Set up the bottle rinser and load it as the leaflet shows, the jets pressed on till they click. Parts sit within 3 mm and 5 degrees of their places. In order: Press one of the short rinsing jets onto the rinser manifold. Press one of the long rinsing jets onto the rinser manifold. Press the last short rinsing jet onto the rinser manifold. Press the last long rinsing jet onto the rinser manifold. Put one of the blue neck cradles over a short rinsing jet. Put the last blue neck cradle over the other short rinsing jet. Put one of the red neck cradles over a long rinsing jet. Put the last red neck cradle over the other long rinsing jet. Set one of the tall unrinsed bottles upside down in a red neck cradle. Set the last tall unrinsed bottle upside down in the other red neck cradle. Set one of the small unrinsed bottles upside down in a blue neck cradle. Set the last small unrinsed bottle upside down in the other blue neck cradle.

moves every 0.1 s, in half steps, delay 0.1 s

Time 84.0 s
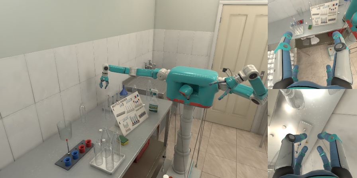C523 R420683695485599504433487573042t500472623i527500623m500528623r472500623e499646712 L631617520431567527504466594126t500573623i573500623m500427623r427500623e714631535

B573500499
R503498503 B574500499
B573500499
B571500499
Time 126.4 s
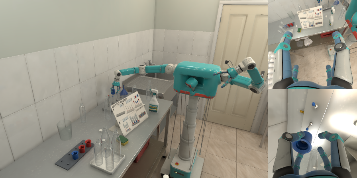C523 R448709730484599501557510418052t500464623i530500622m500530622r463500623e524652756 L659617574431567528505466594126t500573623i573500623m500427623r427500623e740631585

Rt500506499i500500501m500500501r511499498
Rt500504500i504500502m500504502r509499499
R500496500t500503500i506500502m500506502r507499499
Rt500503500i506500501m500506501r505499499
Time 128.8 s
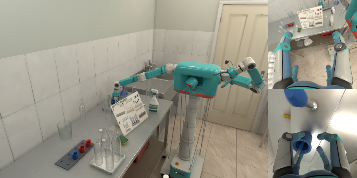C523 R446743734486599499556507417049t500464623i527500621m500527621r463500623e522666730 L659617574431567528505466594126t500573623i573500623m500427623r427500623e741631585

R504500500499498497500t500502500i501500500m500501500r503499500e502498490
Rt500501500i498500499m500498499r501500500e502498496
R503500499498500499500t500499500i499500499m500499499r499500500e501502509
Rt500498500i501500500m500501500r498500500e504504521
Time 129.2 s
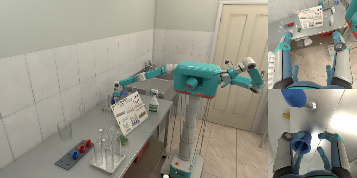C523 R446743734487599498556506418052t500463623i528500621m500528621r462500623e521666729 L659617574431567528505466594126t500573623i573500623m500427623r427500623e741631585

R502498501500500500500t500497500i503500500m500503500r496500500
Rt500492500i513500501m500513501r492500500
R497486501t500490500i517500502m500517502r490500500e503496528
R499470502t500493500r494500500e504490562
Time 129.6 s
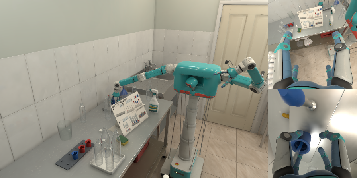C523 R446743734487599498556506418065t500457623i535500622m500535622r456500623e522666732 L659617574431567528505466594126t500573623i573500623m500427623r427500623e741631585

R506448507i509500501m500509501r498500500
R508424506
R507406503
R504394500
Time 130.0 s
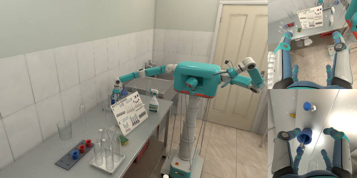C523 R447733734487599498556506418081t500452623i546500623m500546623r452500623e523661747 L659617574431567528505466594126t500573623i573500623m500427623r427500623e741631585

R500388500i501500500
R499384502
R499384502
R500386500
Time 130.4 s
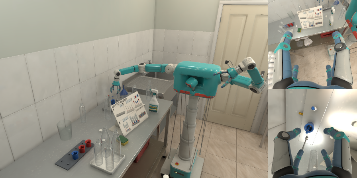C523 R448707734487599498556506418082t500452623i547500623m500547623r452500623e523647756 L659617574431567528505466594126t500573623i573500623m500427623r427500623e741631585

R500388500
R499386502
R501398503
R501414503
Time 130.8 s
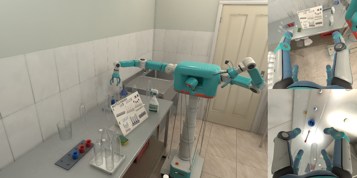C523 R448684734487599498556506418082t500452623i547500623m500547623r452500623e523635757 L659617574431567528505466594126t500573623i573500623m500427623r427500623e741631585

R499444502
R499476502
hold
hold
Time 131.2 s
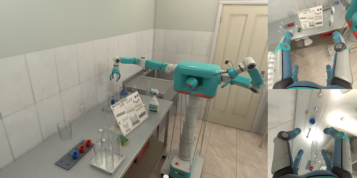C523 R448674734487599498556506418082t500452623i547500623m500547623r452500623e523630755 L659617574431567528505466594126t500573623i573500623m500427623r427500623e741631585

hold
B502500500
B507500500
B514500500
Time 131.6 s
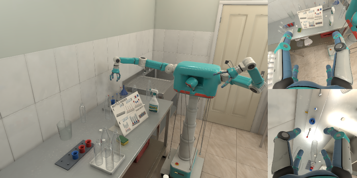C523 R448674734487599498556506418082t500452623i547500623m500547623r452500623e523630755 L659617574431567528505466594126t500573623i573500623m500427623r427500623e740631585

B522500500
B529500500
B535500500
B542500501
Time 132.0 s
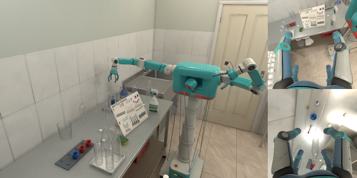C523 R443674724487599498556506418082t500452623i547500623m500547623r452500623e519630747 L654617564431567528505466594126t500573623i573500623m500427623r427500623e736631577

B548500501
B553500501
B559500501
B564500502
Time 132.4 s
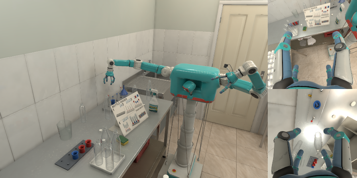C523 R434674708487599498556506418082t500452623i547500623m500547623r452500623e510630730 L646617548431567528505466594126t500573623i573500623m500427623r427500623e727631560

B566500502
B569500502
B571501502
B573501502
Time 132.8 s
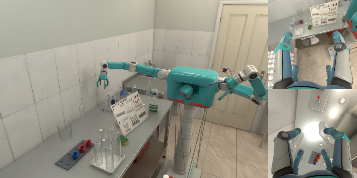C523 R419674679487599498556506418082t500452623i547500623m500547623r452500623e497630704 L631617520431567528504466594126t500573623i573500623m500427623r427500623e714631535

B574501501
B574501499
B573501499
B570501498
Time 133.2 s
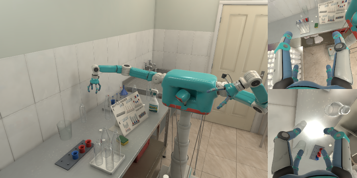C523 R405674649487599498557506418082t500452623i547500623m500547623r452500623e482630675 L617617491431567527504466594126t500573623i573500623m500427623r427500623e701631507

B567500498
B565500498
B562500498
B557500499
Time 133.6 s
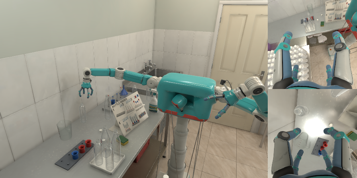C523 R392674624487599498557506418082t500452623i547500623m500547623r452500623e469630649 L605617466431567527504466594126t500573623i573500623m500427623r427500623e688631481

B552500499
B546500499
B540500499
B533500499
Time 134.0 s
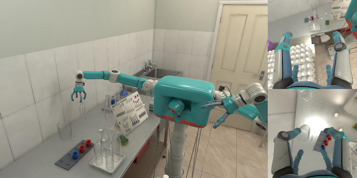C523 R383675606487599498557506418082t500452623i547500623m500547623r452500623e459630629 L596617448431567527504465594126t500573623i573500623m500427623r427500623e678631461

B526500499
B519500499
B512500500
hold
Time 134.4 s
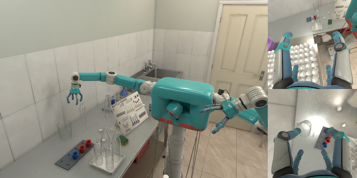C523 R377675595488599498557506418082t500452623i547500623m500547623r452500623e453630618 L590617437431567527504465594126t500573623i573500623m500427623r427500623e672631451

hold
hold
hold
hold
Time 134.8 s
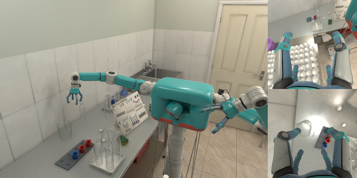C523 R377674595487599498557506418082t500452623i547500623m500547623r452500623e453630617 L590617437431567527504466594126t500573623i573500623m500427623r427500623e672631450

R505510483t500498500i502500500m500503500r498500500
R513524466501498503500
R519538447501496503500t500499500i502500500m500502500
R522548431501496503500
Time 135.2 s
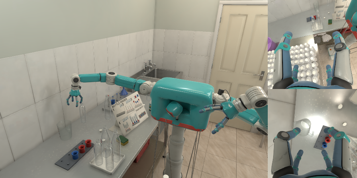C523 R379678590486599499558507419085t500450623i549500623m500549623r451500623e453631618 L590617437431567527504466594126t500573623i573500623m500427623r427500623e672631450

R524558421501496503500
R525560417500496504500
R525560417500496504500
R525560419501496503500
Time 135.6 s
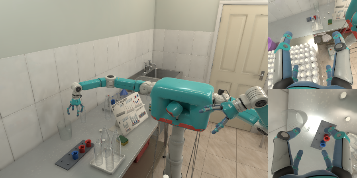C523 R384691573484599499560509421085t500450623i549500623m500549623r451500623e452638616 L590617437431567527504466594126t500573623i573500623m500427623r427500623e672631450

R525560419499496502500
R525562419501496503500
R525564419501496503500
R524562421501496503500
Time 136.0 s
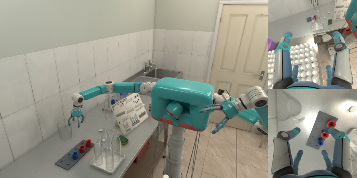C523 R389705556482598499562510423085t500450623i549500623m500549623r451500623e450648608 L590617437431567527504466594126t500573623i573500623m500427623r427500623e672631450

R526564422501496503500
R525566424501496503500
R524568425501496503500
R523570427503498503500
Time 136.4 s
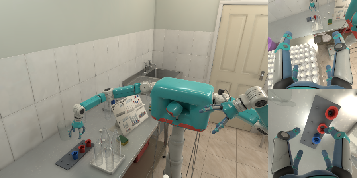C523 R394719539481598499564512425085t500450623i549500623m500549623r451500623e450659596 L590617437431567527504466594126t500573623i573500623m500427623r427500623e672631450

R521570433503498503500
R519570441501496503500
R513558460501496503500
R510542478
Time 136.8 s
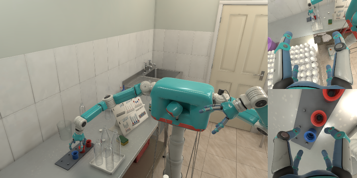C523 R397733526479598500566514426085t500450623i549500623m500549623r451500623e453668582 L590617437431567527504466594126t500573623i573500623m500427623r427500623e672631450

R503520493
R503506499
hold
hold
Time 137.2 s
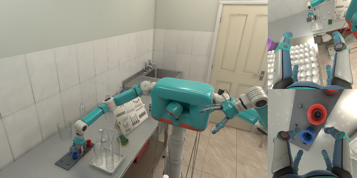C523 R398739523479598500566515426085t500450623i549500623m500549623r451500623e454671577 L590617437431567527504466594126t500573623i573500623m500427623r427500623e672631450

R502518505
R504540506501500503500
R505552504
R501544503
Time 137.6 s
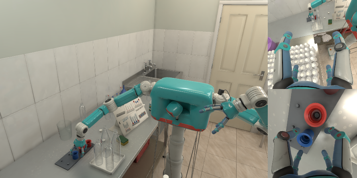C523 R399745523478597501566516427085t500450623i549500623m500549623r451500623e455673576 L590617437431567527504466594126t500573623i573500623m500427623r427500623e672631450

R502526501
hold
R500498504
hold
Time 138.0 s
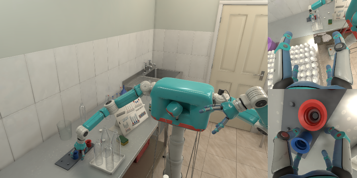C523 R399750523477597501566516427085t500450623i549500623m500549623r451500623e457676573 L590617437431567527504466594126t500573623i573500623m500427623r427500623e672631450

Rt500504500i496500500m500496500r504500500
Rt500512500i488500500m500488500r512500500
Ri488500500
Ri493500500m500493500
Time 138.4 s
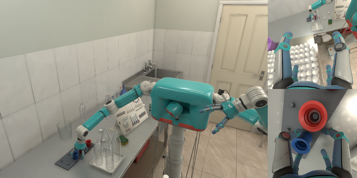C523 R399750523477597501566516427071t500458624i543500623m500543623r457500623e457676574 L590617437431567527504466594126t500573623i573500623m500427623r427500623e672631450

Rt500504499i493500499m500493499r507500499
Rt500508498i488500497m500488497r513500497
Rt500512497i483500495m500483495r518500495
Ri487500497m500487497
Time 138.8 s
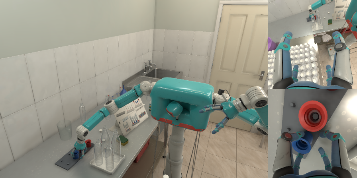C523 R399750523477597501566516427054t500463623i531500622m500531622r463500623e457676574 L590617437431567527504466594126t500573623i573500623m500427623r427500623e672631450

R501496503t500512498i490500498m500490498r519500496
R501484503t500511498i497500500m500497500r517500496
R501470503t500507499i503500502m500503502r513500498
R502452501t500505499i507500502m500507502r510500498
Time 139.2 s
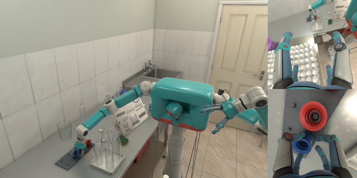C523 R399748523477597501566516427042t500465623i521500619m500521619r463500623e457675574 L590617437431567527504466594126t500573623i573500623m500427623r427500623e672631450

R502436501t500503499i508500502m500508502r508500498
R500414500t500502500i507500502m500507502r507500499
R500398500i506500501m500506501r505500499
R500390500m500503501r506500499
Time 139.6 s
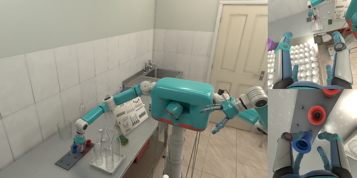C523 R399734523477597501566516427053t500463623i529500622m500529622r463500623e454670579 L590617437431567527504466594126t500573623i573500623m500427623r427500623e672631450

R502388501t500506499i499500500m500498500r509500499
R502388501t500510498i493500498m500493498r513500497
R500386500i492500498m500492498r515500497
R502388501t500508498i496500499m500497499r512500497
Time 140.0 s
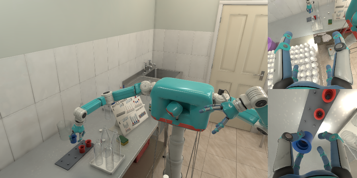C523 R399714523477597501566516427051t500464623i529500622m500528622r463500623e450661584 L590617437431567527504466594126t500573623i573500623m500427623r427500623e672631450

R502390501t500505499i502500501m500502501r509500498
R499390502t500504499i505500501m500505501r507500498
R499392502t500503500i506500502m500506502r506500499
R502406501t500502500i505500501m500506501r505500499
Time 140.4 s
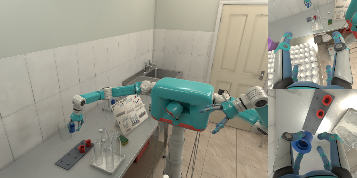C523 R399690523477597501566516426050t500464623i527500621m500527622r463500623e448651583 L590617437431567527504466594126t500573623i573500623m500427623r427500623e672631450

R502428501i504500501r504500499
R499460502t500504499i502500500m500502500r505500499
R499486502t500507498i497500499m500496499r509500498
Rt500510498i491500498m500491498r515500497
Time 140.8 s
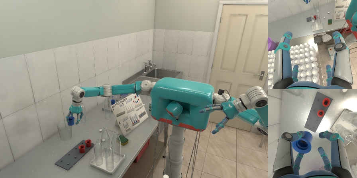C523 R399675523477597501566516426055t500463623i532500622m500532623r462500623e447644581 L590617437431567527504466594126t500573623i573500623m500427623r427500623e672631450

Rt500510498i490500497m500490497r517500496
Rt500508498i495500498m500495498r514500496e499494502
Rt500506499i502500501m500502501r511500498e498482505
Rt500504499i506500502m500506502r508500498e497474507
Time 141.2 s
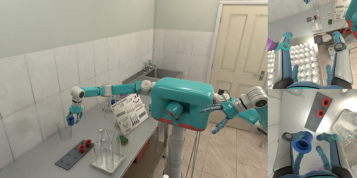C523 R399675523477597501566516426046t500464623i523500620m500523620r463500623e447643581 L590617437431567527504466594126t500573623i573500623m500427623r427500623e672631450

R501496503t500503500i507500502m500507502r506500499e498474510
Rt500503500i506500501m500506501r505500499e498478505
Rt500502500i505500501m500505501r504500499
Rt500504499i501500500m500501500r506500499
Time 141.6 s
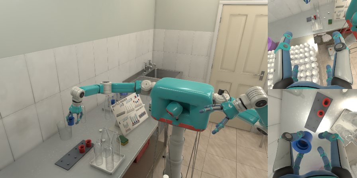C523 R399675523477597501566516426054t500463623i531500622m500531622r463500623e447638583 L590617437431567527504466594126t500573623i573500623m500427623r427500623e672631450

Rt500508498i495500499m500495499r511500498
Rt500511497i490500497m500490497r516500496
R501496503
R502496501t500508498i498500499m500498499r513500497
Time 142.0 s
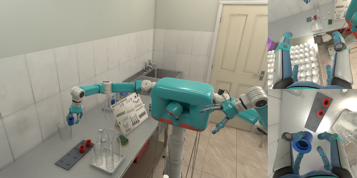C523 R399675523477597501566516426050t500464623i527500621m500527621r463500623e447638583 L590617437431567527504466594126t500573623i573500623m500427623r427500623e672631450

Rt500505499i504500501m500504501r509500498 B498500499
Rt500504500i507500502m500506502r507500499 B493500499
R501496503t500503500i507500502m500507502r506500499 B485500499
Rt500503500r505500499 B478500499
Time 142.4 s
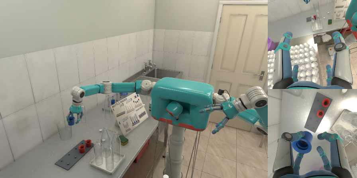C523 R399676524478597501566516426051t500463623i528500621m500528621r463500623e447638584 L591617438431567527504465594126t500573623i573500623m500427623r427500623e673631451

Ri502500501m500502501r506500499 B472500499
Rt500507499i497500500m500497500r510500498 B466500499
Rt500509498i494500498m500494498r513500497 B459500499
Rt500508498m500495498r512500497 B453500499
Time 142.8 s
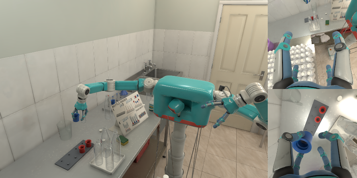C523 R405676536478597501566516426052t500464623i530500622m500529622r463500623e453638594 L597617450431567527504465594126t500573623i573500623m500427623r427500623e678631461

Rt500505499i500500499m500500499r509500498 B449500499
Rt500503499i504500501m500504501r507500498 B444500499
Ri506500502m500505502r506500499 B439500499
Ri504500501 B435500499
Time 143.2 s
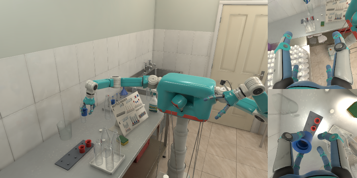C523 R416675557478597501566516426052t500463623i529500621m500529621r463500623e462638614 L607617471431567527504465594126t500573623i573500623m500427623r427500623e688631481

Rt500507499i498500500m500498500r510500498 B432500499
Rt500510498i491500498m500492497r515500496 B429500499
Rt500510498m500491497r516500496 B428500499
Rt500508498i497500499m500497499r513500497 B427500499
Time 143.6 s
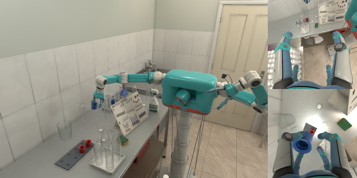C523 R429675584477597501566516426048t500464623i526500621m500526621r463500623e475638640 L621617498431567527504466594126t500573623i573500623m500427623r427500623e700631506

Rt500506499i503500501m500503501r509500498 B426500499
Rt500504500i506500502m500507502r507500499 B426500499
Rt500503500i507500502m500507502r506500499 B427500499
Rt500503499i506500501m500506501r505500499 B427500499
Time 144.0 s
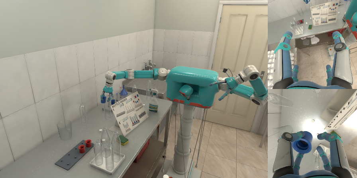C523 R443675612477597501566516426051t500463623i528500622m500528621r463500623e490638668 L635617526431567528504466594126t500573623i573500623m500427623r427500623e714631534

Rt500503499m500504501r504500499 B429500499
Ri502500500m500502500r505500499 B434500499
Rt500506499i496500499m500496499r510500498 B436500499
Rt500510498i490500497m500490497r516500496 B440500499
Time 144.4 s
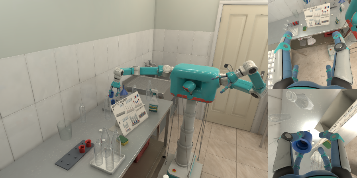C523 R457675638477597501565516426055t500463623i532500622m500532622r463500623e503638695 L648617552431567528504466594126t500573623i573500623m500427623r427500623e728631561

Rt500513497i487500496m500487496r519500495 B444500500
Rt500511497i493500498m500493498r516500496 B449500500
Rt500508499i501500501m500501501r511500498 B454500500
Rt500505499i507500502m500507502r509500498 B461500500
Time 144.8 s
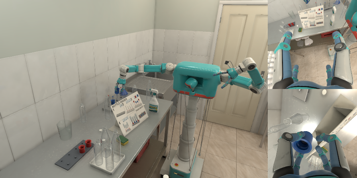C523 R466675657477597501565516426043t500464623i521500619m500521619r464500623e514638717 L657617571431567528504466594126t500573623i573500623m500427623r427500623e739631582

Rt500504499i508500502m500508502r507500498 B467500499
Rt500503500i507500502m500507502r505500499 B473500499
Ri506500501m500506501r504500499 B480500499
Ri502500501m500502501r506500499 B487500500
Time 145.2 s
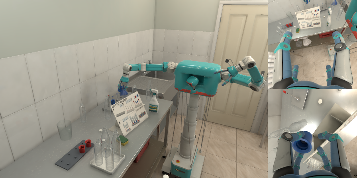C523 R473675671477597501565516426053t500463623i530500622m500530622r463500623e521638730 L664617585431567528504466594126t500573623i573500623m500427623r427500623e746631595

Rt500506498i498500499m500498499r509500498
Rt500507498i496500499m500496499r510500498
hold
Rt500507499i497500500m500497500r512500498
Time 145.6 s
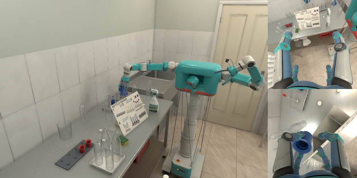C523 R474675673478597501565516426051t500464623i529500622m500529621r463500623e523638733 L665617586431567528504466594126t500573623i573500623m500427623r427500623e747631598

Rt500506499m500499500r511500498
Rt500505499i501500500m500501500r509500498
Rt500504500i503500501m500503501r506500499
Rt500503500i505500501m500504501r505500499
